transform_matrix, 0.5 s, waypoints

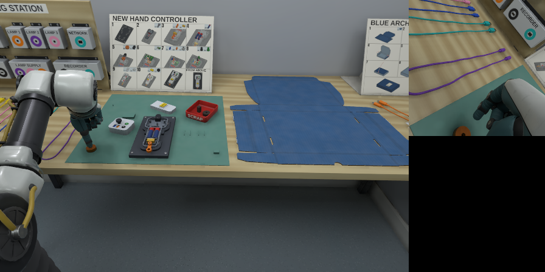R 358 -221 40, 1 1 -100, 94 35 1, 19, tips 15 23 124, 15 71 125, 6 44 74, -10 40 66, -21 39 59. Base. Camera -224 -463 458, 79 -12 -60, -14 -99 1
matrix: -0.352 0.936 0.010 0.358 0.936 0.352 0.007 -0.221 0.003 0.012 -1.000 0.040; gripper: 0.019; thumb: 0.015 0.023 0.124; index: 0.015 0.071 0.125; middle: 0.006 0.044 0.074; ring: -0.010 0.040 0.066; little: -0.021 0.039 0.059
base: 0.000 0.000 0.000

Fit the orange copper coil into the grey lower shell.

matrix: -0.352 0.936 0.010 0.356 0.936 0.352 0.007 -0.222 0.003 0.012 -1.000 0.012; middle: 0.006 0.043 0.073; ring: -0.010 0.040 0.065
